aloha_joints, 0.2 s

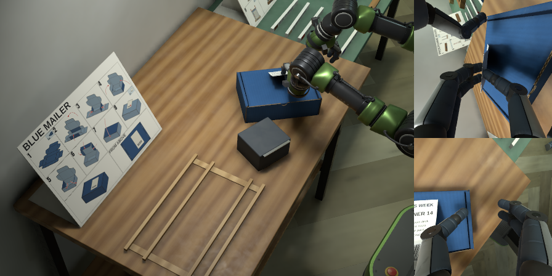R joints -24 27 78 2 -76 149, 636 -22 131, 3 -32 -95, -65 -72 22, 53, tips 0 -36 145, 12 34 146, -12 35 147. L joints 0 17 87 13 -92 -43, 679 112 145, 59 -60 -53, -37 38 -85, 0, tips 0 7 144, 12 -6 146, -12 -5 147. Torso joints 658. Base. Camera 76 1351 1444, 38 -52 -76, -81 -59 0
[-0.004, 0.305, 1.526, 0.220, -1.602, -0.759, 0.00, 0.000, 0.007, 0.144, 0.012, -0.006, 0.146, -0.012, -0.005, 0.147, -0.410, 0.473, 1.369, 0.029, -1.320, 2.606, 0.42, 0.000, -0.036, 0.145, 0.012, 0.034, 0.146, -0.012, 0.035, 0.147, 0.658, 0.000, 0.000, 0.000]

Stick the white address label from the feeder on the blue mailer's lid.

[0.008, 0.284, 1.516, 0.213, -1.583, -0.777, 0.00, 0.000, 0.000, 0.141, 0.012, 0.001, 0.142, -0.012, 0.002, 0.143, -0.418, 0.494, 1.331, 0.016, -1.297, 2.602, 0.42, 0.000, -0.035, 0.145, 0.012, 0.035, 0.146, -0.012, 0.035, 0.146, 0.658, 0.000, 0.000, 0.000]
